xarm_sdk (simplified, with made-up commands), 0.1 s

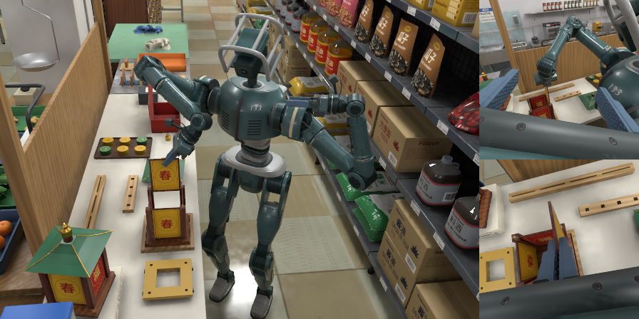R 434 -149 295, 34 -53 -78, -84 -55 0, 3. L 235 233 548, 24 -97 -7, -93 -20 -32, 110. Base. Camera 1482 619 1154, -76 -35 -55, -43 90 4
right.set_servo_cartesian([434.3, -148.5, 294.9, 179.7, -38.7, -56.7])
right.set_gripper_position(24)
left.set_servo_cartesian([235.3, 233.2, 547.7, -102.3, -70.9, -154.5])
left.set_gripper_position(850)
base.move(0.0, 0.0, 0.0)

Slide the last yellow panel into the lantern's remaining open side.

right.set_servo_cartesian([434.1, -148.1, 267.8, 179.7, -38.7, -56.6])
right.set_gripper_position(1)
left.set_servo_cartesian([235.6, 233.2, 547.7, -102.4, -70.9, -154.5])
base.move(-0.1, 0.1, 0.0)
